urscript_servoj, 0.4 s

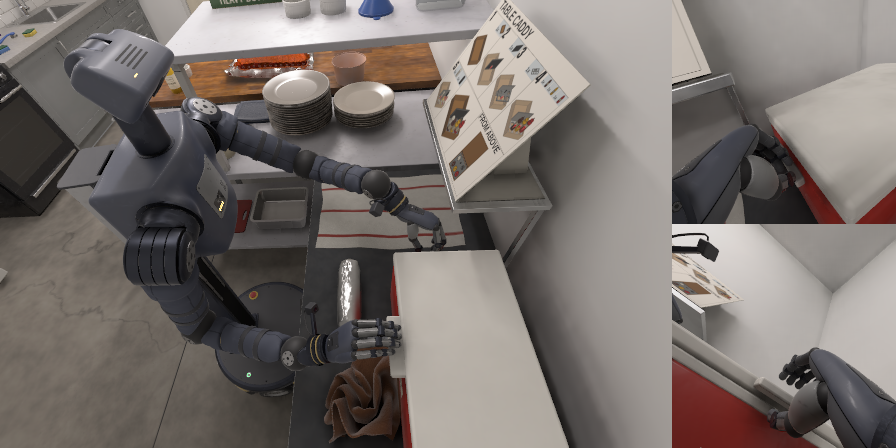R joints -15 -1 27 120 -46 19 59, 484 -371 193, 98 -13 -17, 17 -2 98, 44, tips 15 17 124, 21 76 125, 4 77 125, -12 77 122, -27 79 109. L joints 53 -1 -51 77 27 -56 44, 627 -167 157, 10 -48 -87, -92 29 -26, 7, tips 16 -37 124, 21 -59 125, 4 -59 125, -12 -59 122, -28 -61 109. Torso joints 761. Base. Camera 407 -580 848, 0 62 -78, 99 -11 -9
servoj([-0.2666, -0.0121, 0.4740, 2.0922, -0.7967, 0.3391, 1.0211]) # right
rq_move(138) # right
set_thumb([0.015, 0.017, 0.124]) # right
set_index([0.021, 0.076, 0.125]) # right
set_middle([0.004, 0.077, 0.125]) # right
set_ring([-0.012, 0.077, 0.122]) # right
set_little([-0.027, 0.079, 0.109]) # right
servoj([0.9217, -0.0241, -0.8869, 1.3515, 0.4739, -0.9768, 0.7743]) # left
rq_move(236) # left
set_thumb([0.016, -0.037, 0.124]) # left
set_index([0.021, -0.059, 0.125]) # left
set_middle([0.004, -0.059, 0.125]) # left
set_ring([-0.012, -0.059, 0.122]) # left
set_little([-0.028, -0.061, 0.109]) # left
set_torso([0.761])
set_base([0.000, 0.000, 0.0000])

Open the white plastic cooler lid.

servoj([-0.2380, 0.0286, 0.4564, 2.0830, -0.8135, 0.2942, 1.0502]) # right
set_thumb([0.015, 0.018, 0.124]) # right
set_middle([0.004, 0.076, 0.125]) # right
set_ring([-0.012, 0.078, 0.122]) # right
servoj([0.9082, -0.0323, -0.8970, 1.3170, 0.4649, -0.9453, 0.7686]) # left
rq_move(229) # left
set_thumb([0.014, -0.034, 0.125]) # left
set_torso([0.760])
set_base([0.000, 0.000, 0.0002])
